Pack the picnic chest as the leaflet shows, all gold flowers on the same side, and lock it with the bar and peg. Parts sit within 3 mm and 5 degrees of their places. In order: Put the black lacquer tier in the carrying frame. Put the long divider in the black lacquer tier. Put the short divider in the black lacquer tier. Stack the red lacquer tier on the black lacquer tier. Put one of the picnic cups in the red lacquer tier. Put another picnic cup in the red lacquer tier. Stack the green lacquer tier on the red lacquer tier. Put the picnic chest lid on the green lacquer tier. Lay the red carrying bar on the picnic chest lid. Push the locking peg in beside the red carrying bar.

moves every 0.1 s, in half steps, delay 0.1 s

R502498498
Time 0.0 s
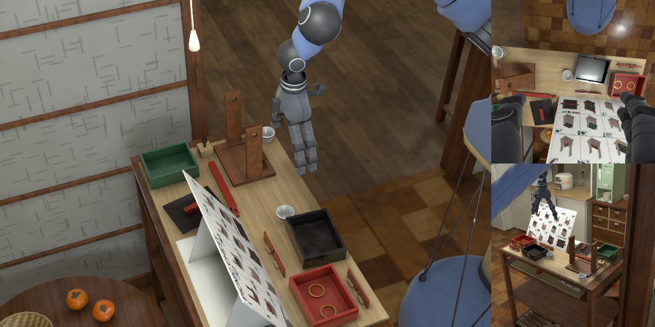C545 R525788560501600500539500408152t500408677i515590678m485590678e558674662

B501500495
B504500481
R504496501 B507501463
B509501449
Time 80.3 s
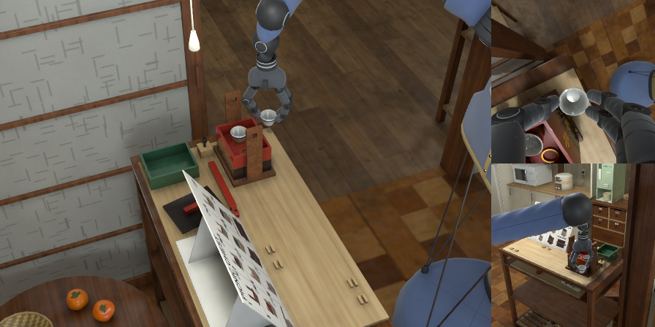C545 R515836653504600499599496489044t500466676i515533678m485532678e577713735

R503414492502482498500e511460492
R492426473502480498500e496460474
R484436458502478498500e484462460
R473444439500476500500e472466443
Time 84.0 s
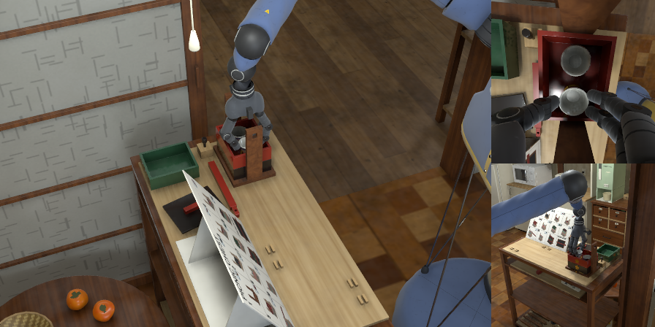C545 R498839617505600501593495537044t500466676i515533678m485532678e554708697

R502508498
R502506498
R502504498
R502502498
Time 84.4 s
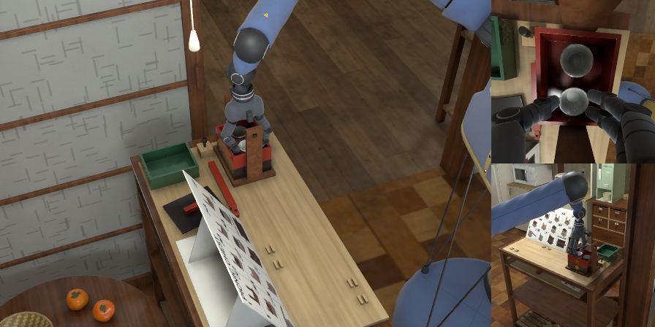C545 R498841617505600501593495537044t500466676i515533678m485532678e554709697

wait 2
Rt500506499i500496499m500496499
R504496497t500502500i500498500m500499500
R504494497t500499500i500501500m500501500
R502492500t500498500i500502500m500502500
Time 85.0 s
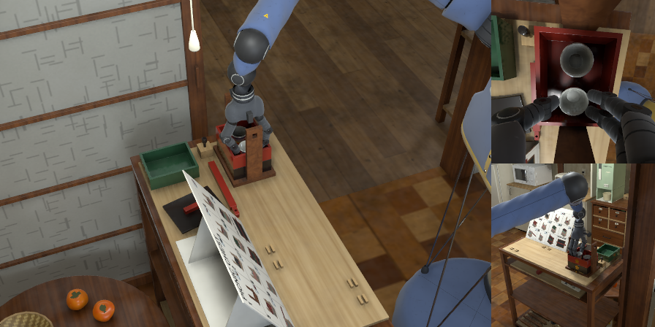C545 R498841616505600500593495537046t500465677i515533678m485533678e554709697

R502486500t500497500i500503500m500503500
R502480498
R502472498m500502500
R502470500
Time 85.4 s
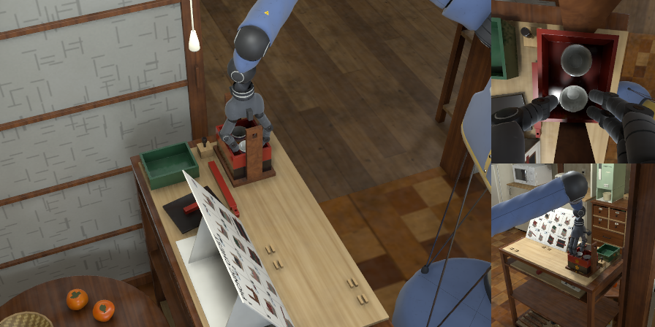C545 R498837616505600500593495537051t500462677i515536678m485536678e555707697

R504480499
hold
R502498498
hold
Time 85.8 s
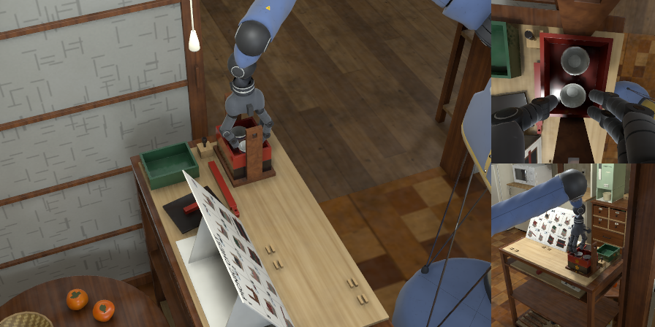C545 R498835617505600500593495537051t500462677i515536678m485536678e555706697

R502494498t500496500i500504500m500504500
R498476498t500488500i500512500m500512500
R488460498t500480500i500520500m500520500e504480487
R457462496t500476500i500525500m500525500
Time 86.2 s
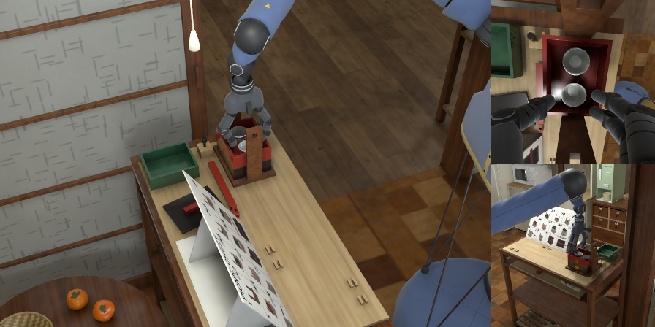C545 R497832617505600500593495537067t500454677i515544679m485543678e556705697

R425476496t500473500i500526500m500526500
R407498497502496500500t500474499i500526499m500526499
R400508496502488502500t500484500i500518499m500518499
R406508495501460504500t500491499e472510425
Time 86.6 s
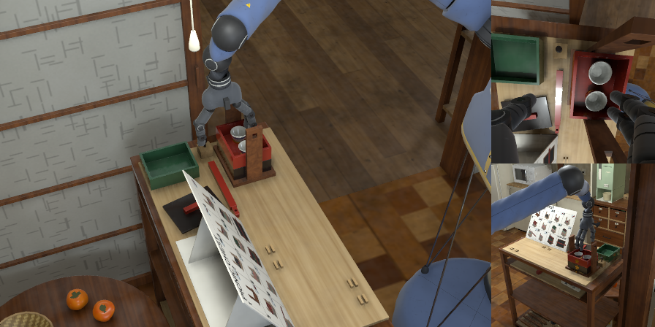C545 R477830616506600501591494541137t500419677i515579678m485579678e551705684

R419508497499432504500t500495500e479500424
R429504498499418506500
R437504497499414506500t500499500m500501500
R439506496499412504500t500501500
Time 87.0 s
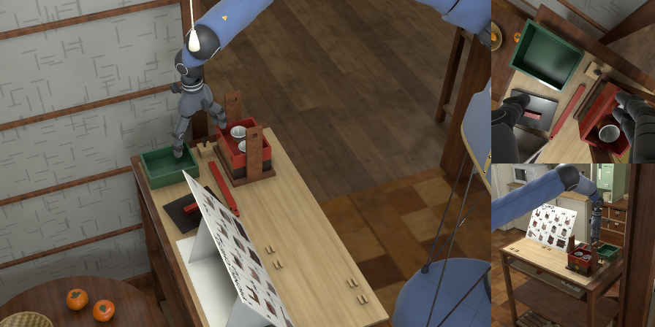C545 R460832616503600502554497584145t500415677i515582678m485582678e548704669

R439510498499410504500
R441512498499416504500
R443516498499422504500
R449528497499430504500e476552461
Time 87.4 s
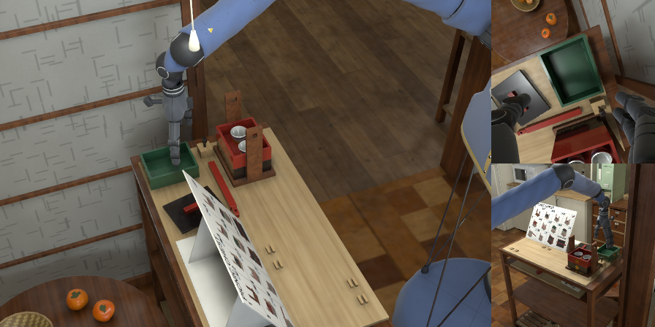C545 R448835615502600502499498600144t500416677i515582678m485583678e546705658

R457544498498440502500e472574474
R474550500498462502500e474572485
R490542499e479560497
R502522500500498502500e488540504
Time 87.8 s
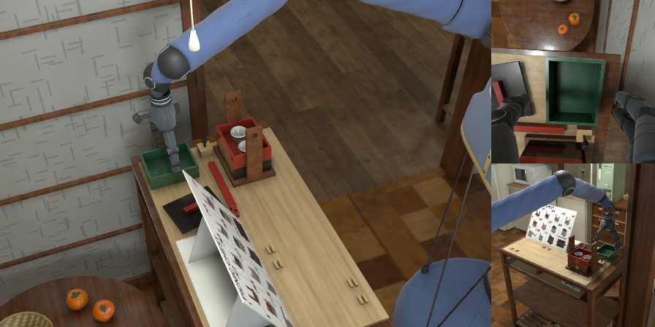C545 R439845615501600501463500593144t500416677i515582678m485583678e541716652

R504506499e492528499
Re495516495
hold
Rt500502500i500498500m500498500
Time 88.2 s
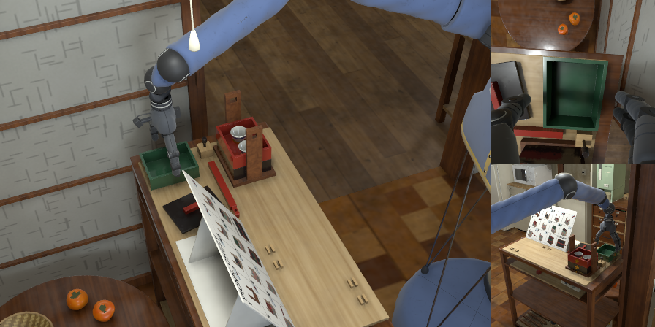C545 R439847615500600501463500593144t500416677i515582678m485583678e540720653

R504510497t500510500i500490500m500489500
R504526499500502500500t500504501i500497501m500497501e488548502
R504532499t500498500i500500499m500499500e486556504
R502530500t500500499i500496500m500496500e490546499
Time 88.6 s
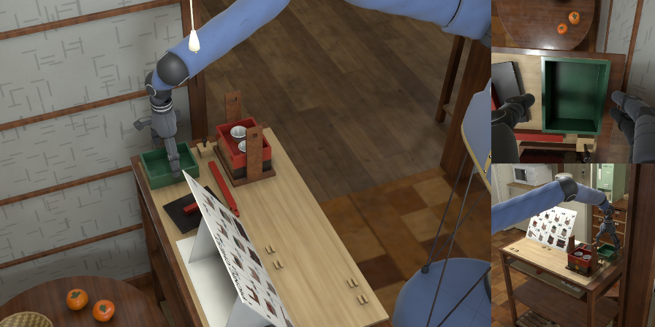C545 R440852615500600501464500593135t500420677i515577679m485578678e539725655

R502514498i500496499m500496499e493530495
Rt500505500i500496500m500496500
Rt500505500i500498500
hold
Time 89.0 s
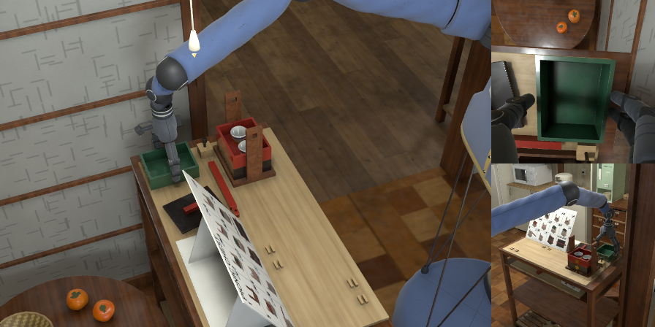C545 R440854615500600500464500593127t500424677i515573678m485573678e538728655

Rt500505501i500494501m500494501
R502498498t500499500i500499500m500499500
Rt500503500i500495500m500496500
hold
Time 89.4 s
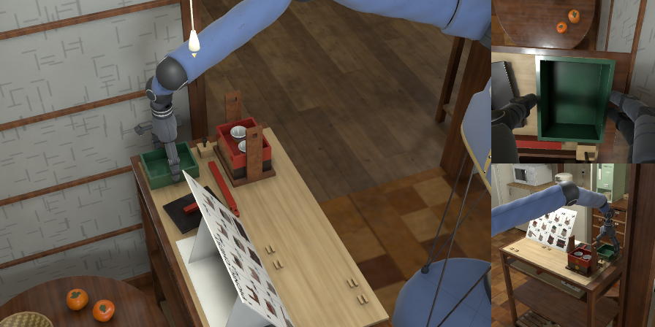C545 R439854615500600500464500593120t500427677i515569678m485570678e538728655

Rt500504500i500501500m500496500
Rt500505501i500496501
Rt500515501i500488501m500490501
Rt500524501i500480501m500482501
Rt500525501i500480501m500480501
Rt500525500i500480500
R504492499t500524500i500481500
R504478499t500522500i500482500m500482500e497510496
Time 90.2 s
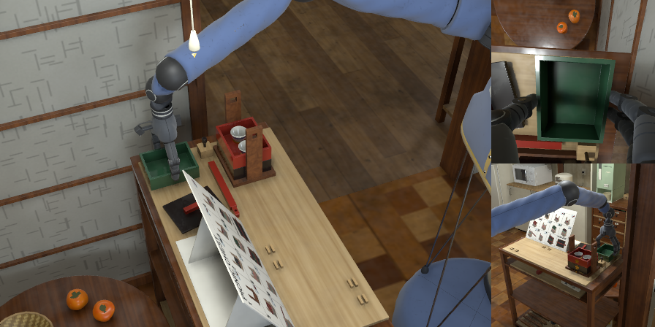C545 R440854615500600500464500593114t500431677i515567678m485567679e538728655

R502456500t500521500i500483500m500483500e498508500
R502424500t500519501i500484501m500484501
R508402499t500518501i500486501m500486501
R516394498t500517501i500487501m500487501
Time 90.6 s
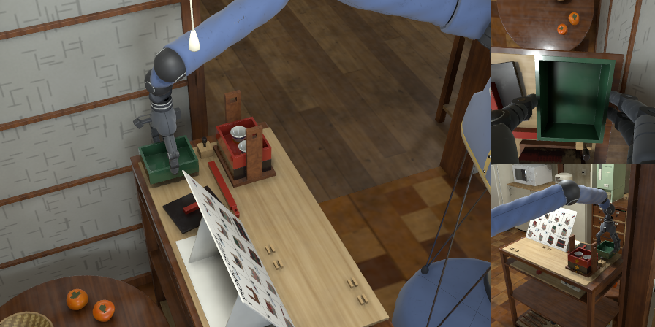C545 R439843615500600500464500593114t500430677i515567678m485567678e540721658

R526398500t500516501m500488501
R539408505i500488501
R556418510t500515501
R574426512500502498500
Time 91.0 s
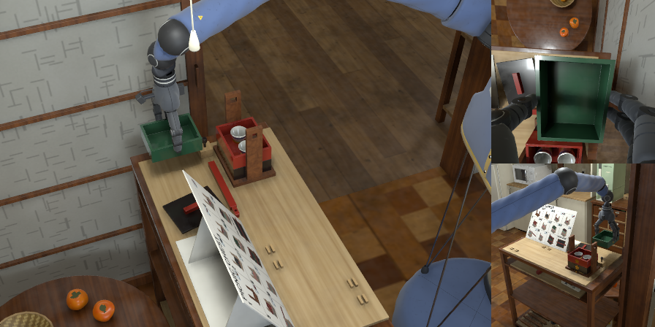C545 R444824616500600500464499593115t500430677i515567678m485567678e544710662

R587434514500514498500e537444562
R589440514500546498500e535458566
R585448513500574498500
R572458510500584498500
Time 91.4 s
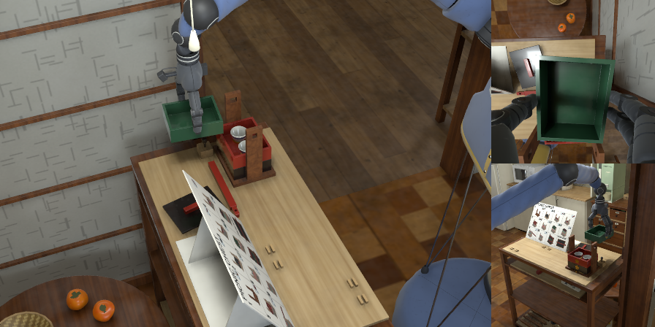C545 R464808620499600500487499599115t500430677i515567678m485567678e555695683

R566464509500586498500
R562464508500586498500
R564462507500586498500e516502544
R566462509500586498500e518500542
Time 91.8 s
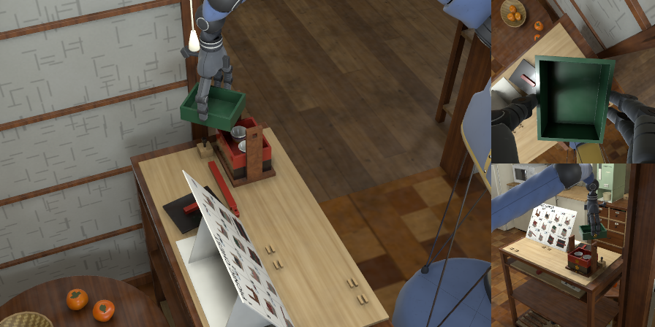C545 R476802622499600501543500590115t500430677i515567678m485567678e559695693

R568464509498584498500e520500544
R566478509498570498500e525488535
R562492508500556498500e529470522
R543510502499532496500e521470505
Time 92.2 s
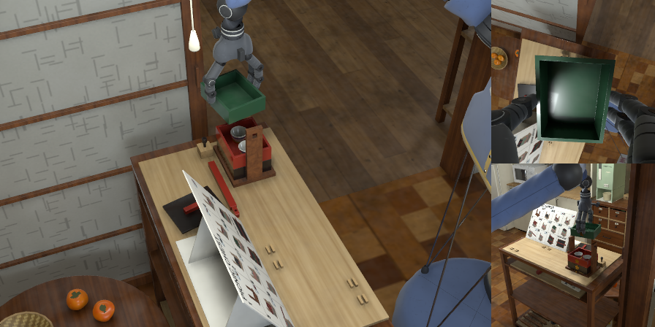C545 R492795625499600500589501545115t500430677i515567678m485567678e567691705

R518524500500510498500e507482491
R504520499500502498500e499494490
Re497500496
R504496499500500500500
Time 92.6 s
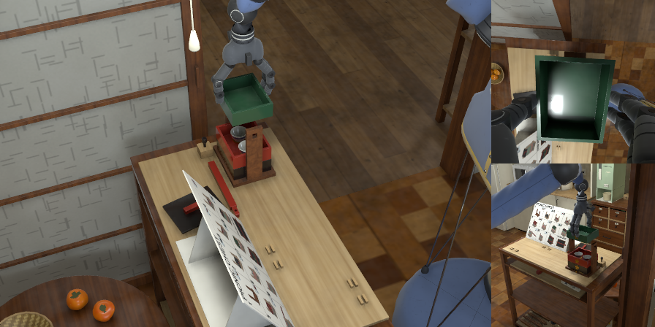C545 R495799625500600501593500536115t500430677i515567678m485567678e568687704

hold
R504496497
R502502498
R502510498
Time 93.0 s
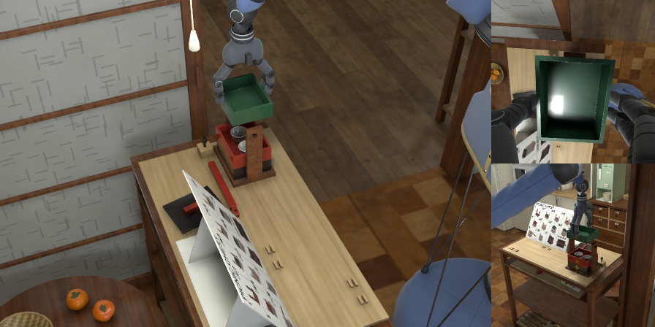C545 R496799625500600501593500536115t500430677i515567678m485567678e568688704

R504528497
R504548497
R502564498
R502574498
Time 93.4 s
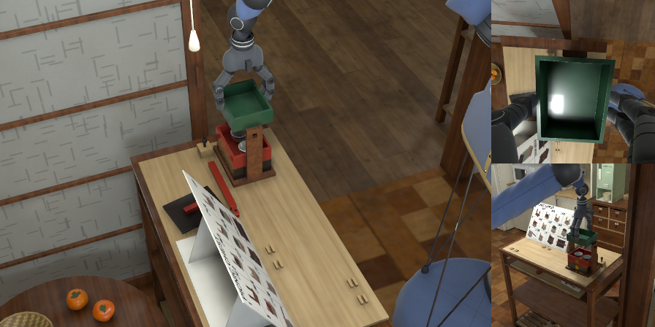C545 R496806625500600501593500536115t500430677i515567678m485567678e566691704

R502568498e480538503
R502554498e484530502
R504532497e488524502
R504518499e492518503
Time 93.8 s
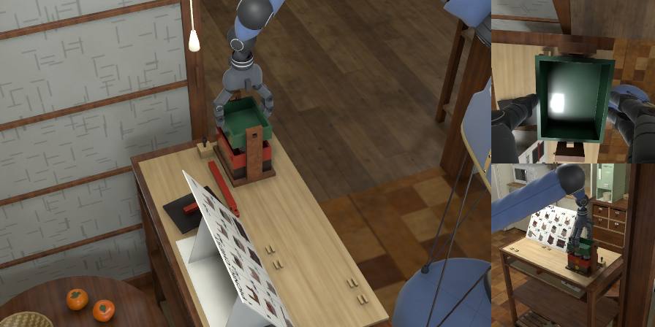C545 R495821625500600501593499537115t500430677i515567678m485567678e562699704

R502506500e496510503
Re498506500
R504496497
hold
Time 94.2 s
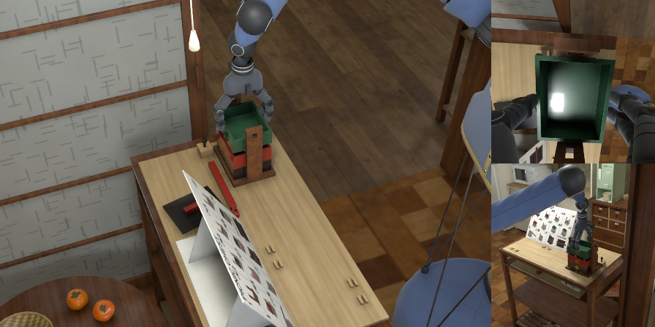C545 R495824625500600501593500536115t500430677i515567678m485567678e561700704

hold
hold
R502498498
R500502498498500500500
R500506498
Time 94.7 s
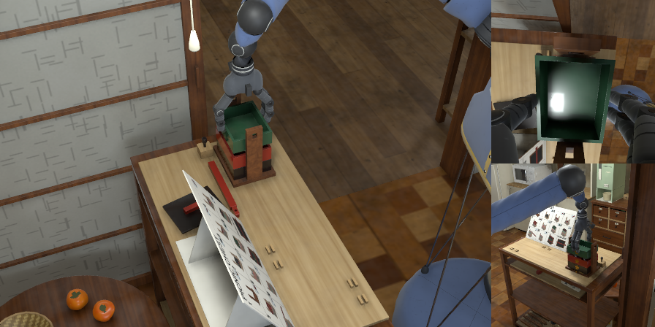C545 R495825625500600500593500537115t500430677i515567678m485567678e561700704

R502510500
R504510497
R504508497
R502506498
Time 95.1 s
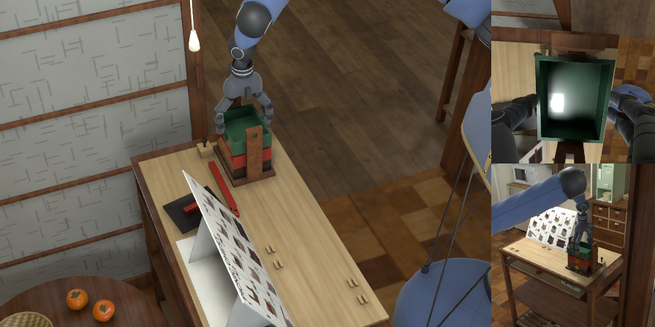C545 R495828625500600500593500536115t500430677i515567678m485567678e561703705

R502504498
hold
hold
R506498499500502500500
R508498499
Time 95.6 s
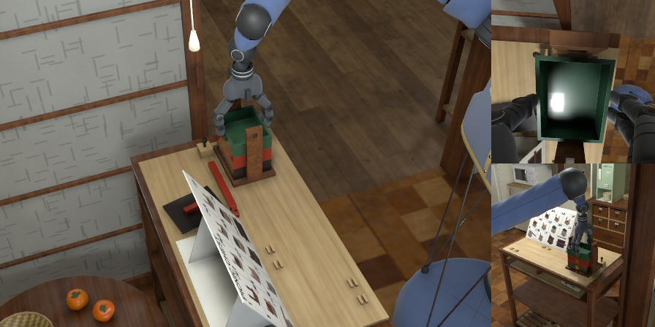C545 R495829625500600500593500536115t500430677i515567678m485567678e560703705

R510496501500504500500
R512498500
R512498500500504500500
R514498500500506500500
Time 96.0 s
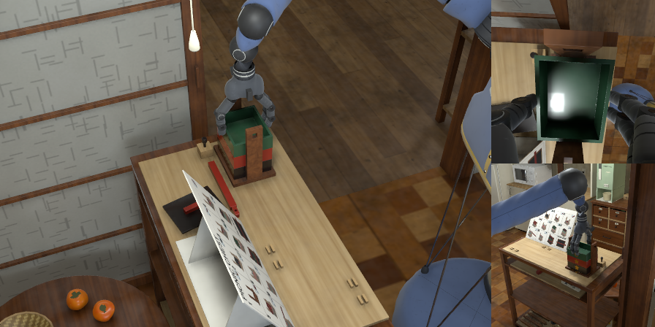C545 R497829625500600500594500534115t500429677i515566678m485567678e561703706

R510498501
hold
hold
R508498499i500490500m500490500
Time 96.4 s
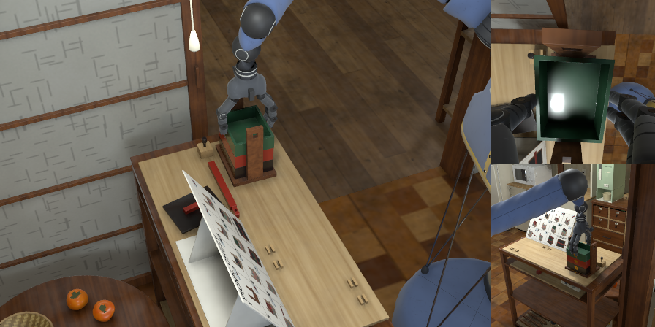C545 R498829626500600500595500532115t500429677i515566678m485567678e561704707

R514498500500504500500
R520498501500506500500m500490501
R523496503502508500500t500515501
R523498503502508498500t500514501i500491501m500491501
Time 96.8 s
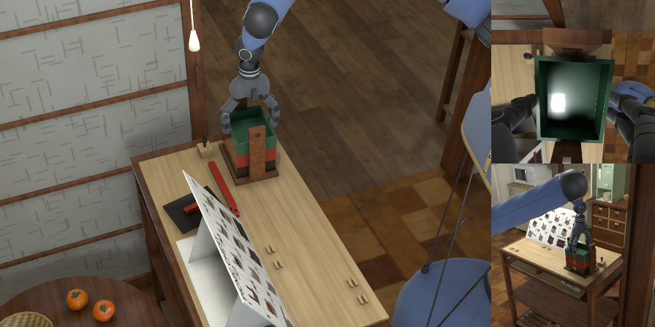C545 R501829626500600500596500529115t500429677i515566678m485567678e562704709

R522498501500508498500e503502508
R522496501500508500500
R523496503500506500500
R520498501500506500500
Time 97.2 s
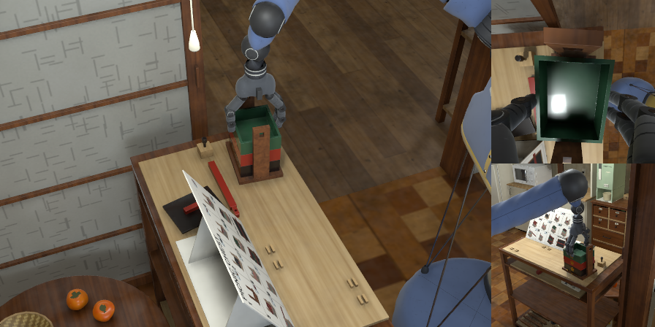C545 R505829627500600500597500524115t500429677i515566678m485567678e563703710

R516498502
R512498500500504498500
hold
R506498497
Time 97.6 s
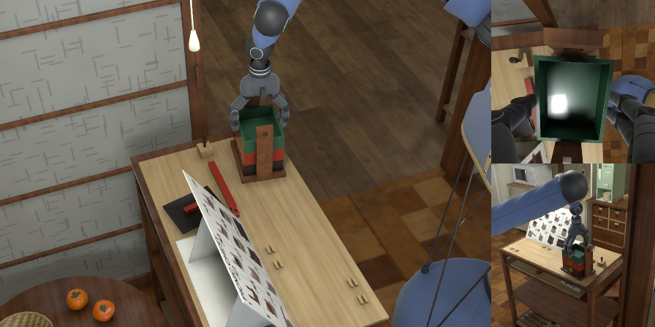C545 R507829627500600499598500520115t500429677i515566678m485566678e564704713

hold
R500496498
R496496499
hold
hold
